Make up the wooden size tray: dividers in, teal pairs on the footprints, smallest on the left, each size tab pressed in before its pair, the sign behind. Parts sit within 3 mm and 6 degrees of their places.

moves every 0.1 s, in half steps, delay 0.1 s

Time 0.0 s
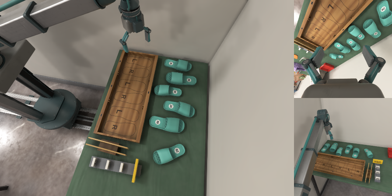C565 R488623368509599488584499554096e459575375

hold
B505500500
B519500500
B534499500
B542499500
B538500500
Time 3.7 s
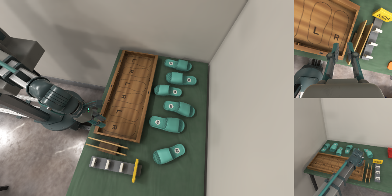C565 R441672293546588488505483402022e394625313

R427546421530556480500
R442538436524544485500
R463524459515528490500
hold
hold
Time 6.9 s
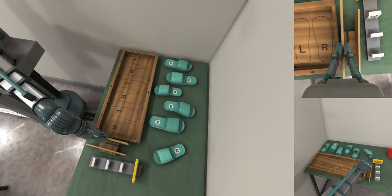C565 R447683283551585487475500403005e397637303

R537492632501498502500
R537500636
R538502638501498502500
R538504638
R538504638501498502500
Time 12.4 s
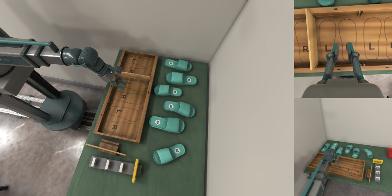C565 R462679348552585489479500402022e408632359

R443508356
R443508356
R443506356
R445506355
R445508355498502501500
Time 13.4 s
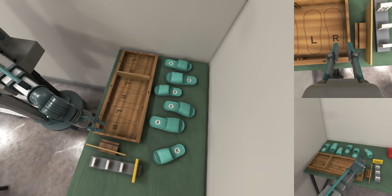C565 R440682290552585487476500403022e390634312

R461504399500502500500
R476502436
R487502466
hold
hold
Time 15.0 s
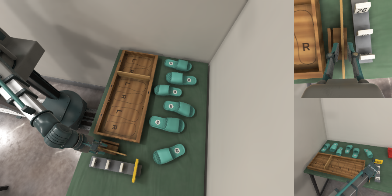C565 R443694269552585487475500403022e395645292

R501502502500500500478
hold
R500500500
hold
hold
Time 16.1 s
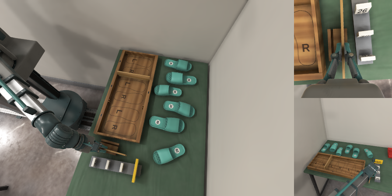C565 R444692268552585487475500403005e395645292

R527434583501498502500
R538462617
R546482636499496503500
R545496643501496502500
R546504645502496504500
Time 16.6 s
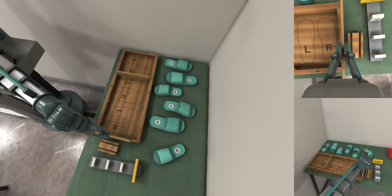C565 R451682290550585487476499403005e401634310

R546506645502496504500
R546506645502496504500
R546506645502496504500
R547506642
R540504626501496502500
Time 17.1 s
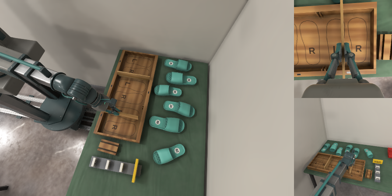C565 R459683316549587489478500402005e407634329

R532504601
R520502564501498502500
R510500533
hold
R502500504
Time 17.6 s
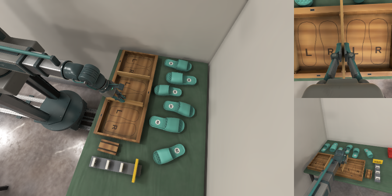C565 R464684332548587490480500402005e413635344

hold
hold
R500510500
R500520500
R502522499
R506520499
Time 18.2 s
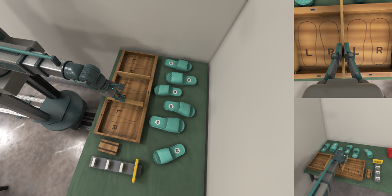C565 R464685332548587490480500402005e413636344

R504516500500498496500
R502518499498498492500
R496524500500500491500
R496530500498500492500
R496530500
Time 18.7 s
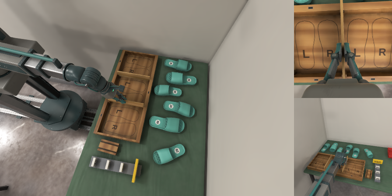C565 R465689332551586490480500402005e412640344

R496526502
R498518501
hold
hold
hold
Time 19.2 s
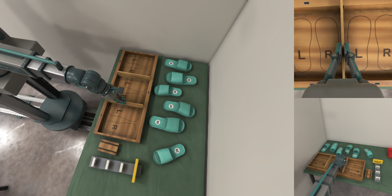C565 R464694332552585489480500402005e410644345

R500502500500500500516
hold
hold
hold
hold
hold
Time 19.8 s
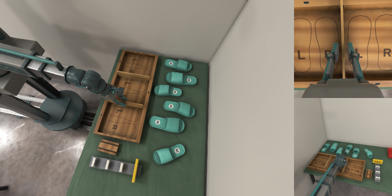C565 R464694332552585489480500402022e410644345

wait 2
R500466500
R501434493500500500534
R498420461
R496430423
R494456388
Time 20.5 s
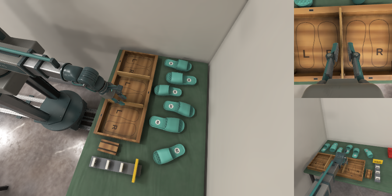C565 R464685329552585489480500402028e410638344

R494476372500498500500
R493492364
R493500360
R493504360
R492506358499498498500
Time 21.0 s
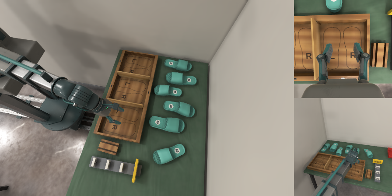C565 R463681304552585490481500402056e410633323

R493506360
R492506358
R492506358
R492504358
R491504361
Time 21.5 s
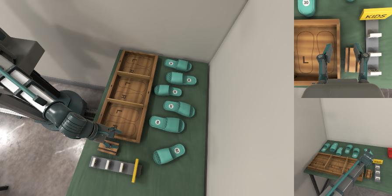C565 R461682273553584491482500402056e410635293

R491504365500498500500
R493504382
R495504403
R497502438
hold
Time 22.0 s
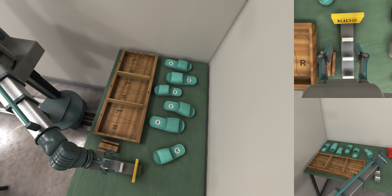C565 R460683251553584491483501401056e411635274

hold
hold
hold
R511526499
R521550498
R529568496
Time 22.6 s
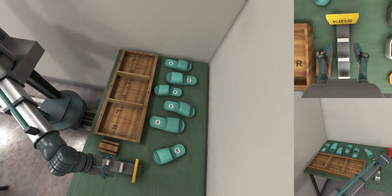C565 R460683249553584491483500401056e411636271

R531570495
R529562496
R525552496
R517536498
hold
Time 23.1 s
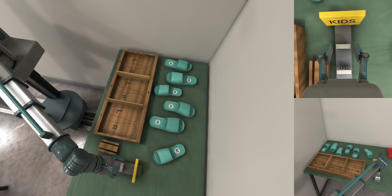C565 R466697248553584491483500401056e417648269

hold
R500502500500500500460
R500500500500500500460
R500500500500500500460
R500500500500500500460
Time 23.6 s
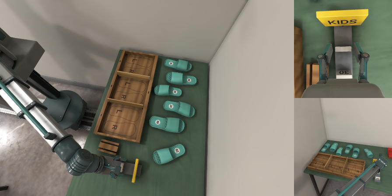C565 R467698248553584491483500401051e417649269

R500500500500500500460
R500500500500500500490
R500500500500500500490
R500500500500500500490
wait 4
R500464500
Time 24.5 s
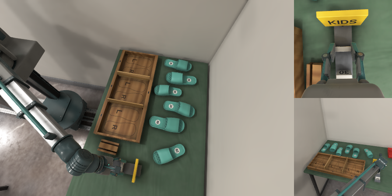C565 R467698248553584491483500401039e417649269

R500430504
R498404526
R495402556
R492426594
R489452623
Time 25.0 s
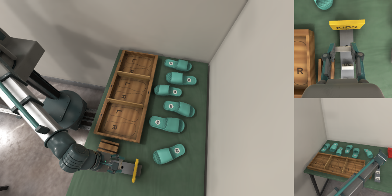C565 R466683255553584491483500401039e416635276

R487478640
R487492644
R486498647500502500500
R486500647
R486500647
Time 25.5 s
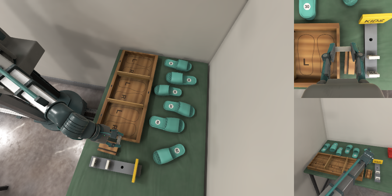C565 R464680280553584490483500402039e413633297

R488500646
R488502646
R486502647
R486502647
R486500647
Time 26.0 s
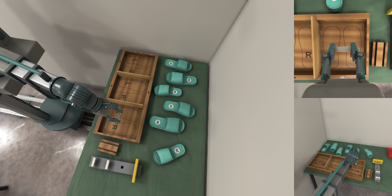C565 R461680310553584490482500402039e409633323

R486500647
R486500647500502500500
R486500647
R486500647
R486500647502500499500
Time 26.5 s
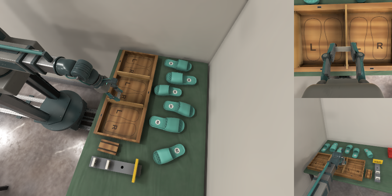C565 R459680339553584489481499402039e405634348

R486500647
R488502646
R488502646
R486502647
R486500647
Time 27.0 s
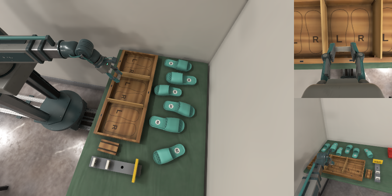C565 R456681369553584489481500402039e401634373

R486500647500500500500
R488502646500502500500
R489510639
R488520625
R491534595
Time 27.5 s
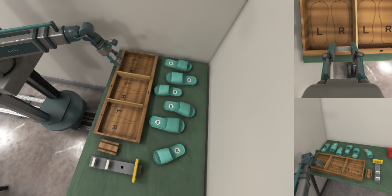C565 R454681397553584488480499402039e399634397

R494544562
R497536533
hold
hold
hold
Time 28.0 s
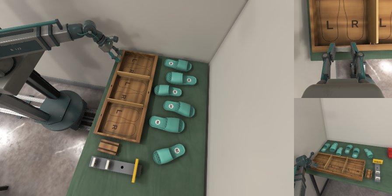C565 R453688408553584489480500402039e398640407

hold
R500508500
R500516500
R500520500
R500518500
R500516500
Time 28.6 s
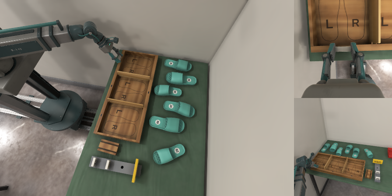C565 R453690408553584489480500402039e398641407

R500514500
R500512500
hold
hold
hold
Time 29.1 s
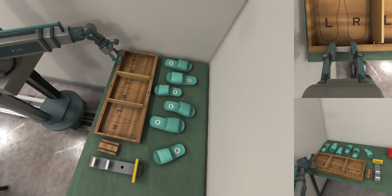C565 R453692408553584489480500402039e398643407

R502508499
R502514499
R504518498
R504522498
hold
hold
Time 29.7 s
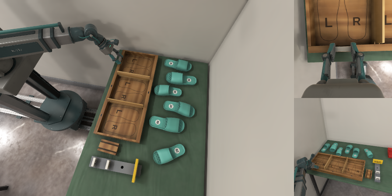C565 R453693408554583489480500402039e398644407

R502512499
R500504500
R500498500
R500496500
hold
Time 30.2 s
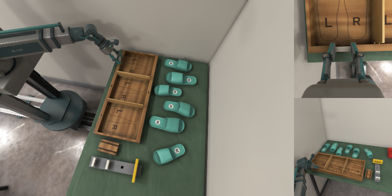C565 R453693408554584489480500402039e398644407

hold
hold
R500494500498500501515
hold
hold
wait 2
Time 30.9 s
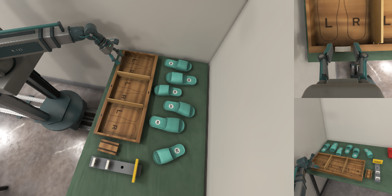C565 R453692408553584488480499402054e399643408

hold
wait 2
R502466495
R506434486502504499522
R522424450502510499500
R539438414504518500500
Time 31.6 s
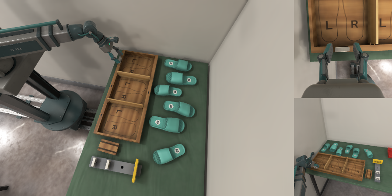C565 R453686407553584488479500402054e399640407

R555466384504524500500
R561484369504528500500
R562496364504528498500
R561500362504528498500
R562502360504528498500
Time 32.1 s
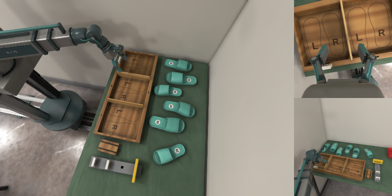C565 R464680384551584482463503407076e409633393

R560502360504528498500
R560504360504530498500
R561504362502530499500
R563504361502530499500
R563502361502528499500
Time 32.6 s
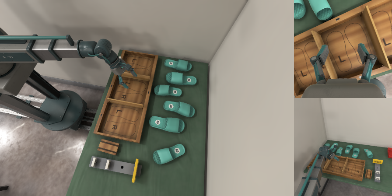C565 R476681356547584475446506416076e423634373

R563502361503528496500
R561502362503528496500
R561504362503528496500
R561504362503530496500
R561502362503530496500
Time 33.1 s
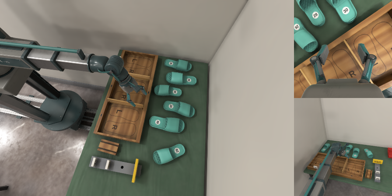C565 R489682328543584468431509428076e438634353

R561502362503530496500
R561502362503528496500
R561502362503528496500
R560502360503528496500
R561502362503528496500
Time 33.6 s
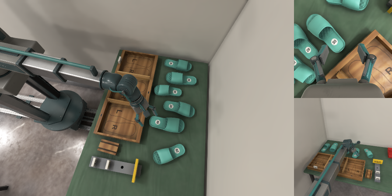C565 R502682298538584462417512446076e457635327

R561502362503528496500
R561502365501528497500
R554502382501524497500
R543502405501520497500
R525502440
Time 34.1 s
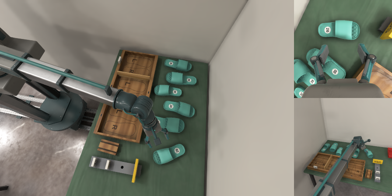C565 R513683274532584457409514460076e470635310

R513500468
hold
hold
hold
R508522489500502500500
R516544478
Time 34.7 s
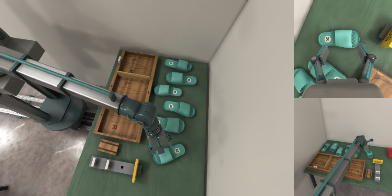C565 R515683269531584456408515464076e474635303

R523562470
R522564468499502498500
R519560472
R517552476
R511538483
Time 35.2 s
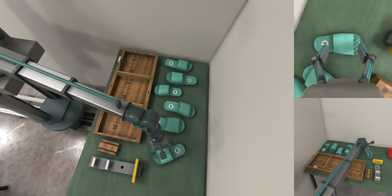C565 R519694263531584455408515465076e479646298

hold
hold
R500500500500500500460
R500500500500500500460
R500500500500500500460
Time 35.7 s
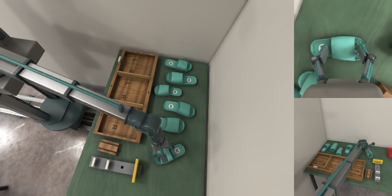C565 R520698262531584455408516465076e480649297

R500500500500500500460
R500500500500500500460
R500500500500500500490
R500500500500500500490
R500500500500500500490
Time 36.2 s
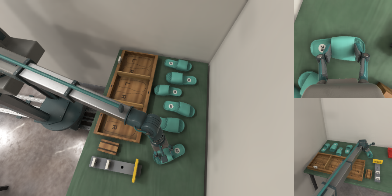C565 R520698262531584455408516465058e480649297

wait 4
R500462500
R500424504501498502500
R495392525500488500500
R489390553500474500500
R483414590500456500500
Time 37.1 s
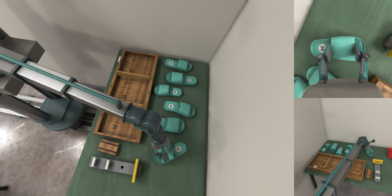C565 R520686263532584456409515462057e479640297

R477444620500440500500
R474472642500430500500
R473490652500424500500
R472498654500424500500
R472502654502422499500
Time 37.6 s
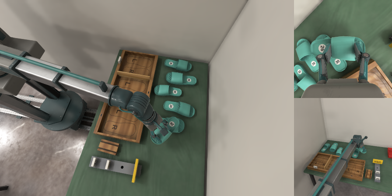C565 R515677288547584473432515428057e467630311

R472502654502422499500
R472502654502422499500
R470502655502422499500
R470502655502422499500
R468502656502422499500
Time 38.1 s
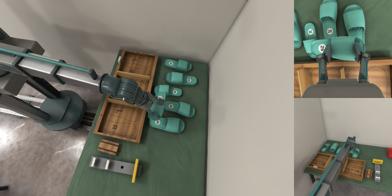C565 R509677322554584504484515402057e454631327

R467502654500422500500
R468504656500422500500
R468504656501422502500
R468504656503422501500
R467502654503424501500
